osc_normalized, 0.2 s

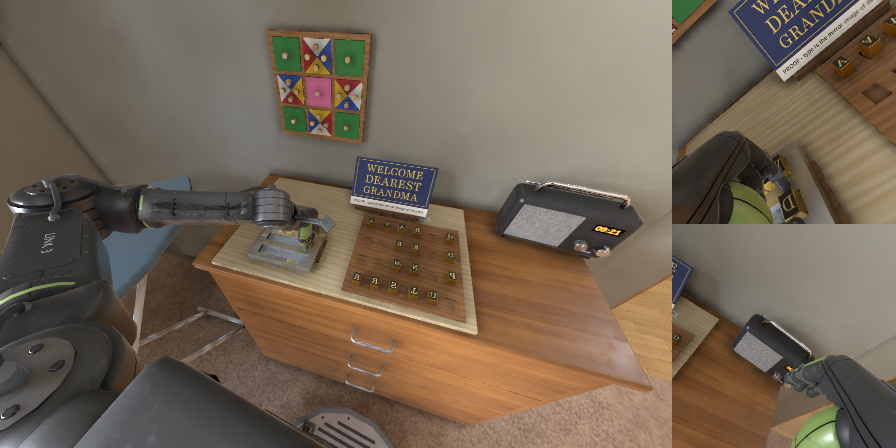R 436 -306 352, 0 0 -100, 100 0 0, 96, tips 15 -12 123, 21 106 124, 4 106 125, -13 107 122, -28 104 102. L 457 268 48, 0 0 -100, -99 -12 0, 16, tips 15 -26 124, 15 -68 125, 6 -45 64, -10 -43 57, -22 -42 51. Base. Head 24 45. Camera 97 32 535, 65 28 -71, 40 -92 0

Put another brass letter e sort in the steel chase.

[0.000, 0.000, 0.000, 0.000, 0.000, 0.000, -1.00, 0.000, 0.000, 0.000, 0.000, 0.000, 0.000, 0.000, 0.000, 0.000, 0.000, 0.000, 0.000, 0.000, 0.000, 0.000, 0.007, -0.022, 0.086, 0.000, 0.000, 0.000, 0.66, 0.000, 0.000, 0.000, 0.000, 0.000, 0.000, 0.000, -0.003, 0.014, 0.000, 0.025, 0.017, 0.000, 0.008, 0.020, 0.000, 0.000, 0.000, 0.000, 0.000]
